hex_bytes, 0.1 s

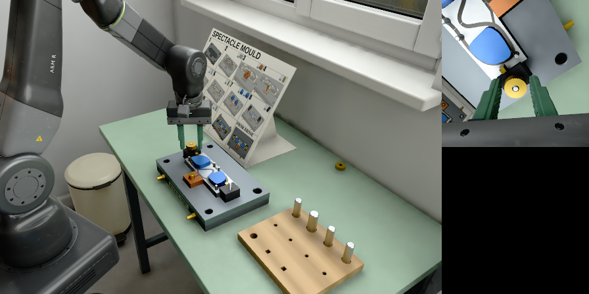R -80 542 822, 0 100 -1, -100 0 -2, 35. Camera 611, 0 56 83, 100 0 0

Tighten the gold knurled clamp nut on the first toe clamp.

8078027FD804802554AD8
